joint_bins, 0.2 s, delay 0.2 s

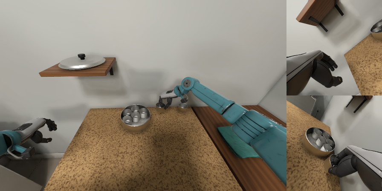R joints 79 27 -61 58 87 -63 -35, 659 -164 886, 0 3 -100, 56 82 3, 0, tips 15 39 125, 21 53 125, 4 54 126. L joints 54 96 -62 137 23 -49 80, 459 388 932, 30 4 -95, -95 -12 -30, 31, tips 15 -24 124, 21 -70 126, 4 -70 125. Torso joints 254. Base. Head -3 35. Camera 178 -4 1325, 81 -4 -58, -5 -100 0

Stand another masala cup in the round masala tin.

129 118 128 124 132 119 114 0 128 128 128 128 128 128 128 128 128 128 128 128 128 128 128 128 81 128 128 128 128 128 128 128 128 128 128 128 128 128 128 128
